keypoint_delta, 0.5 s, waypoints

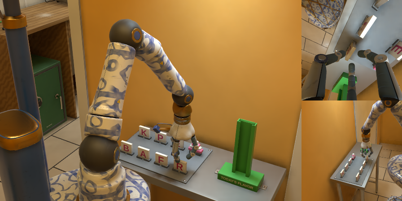R 106 870 1229, 1 100 1, 52 -1 86, 36, tips 0 -26 147, 22 13 146, -22 13 146. Camera 940, 0 46 89, 100 1 0

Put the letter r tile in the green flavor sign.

R499527500518500531482501470t500520492i477487489m523487489
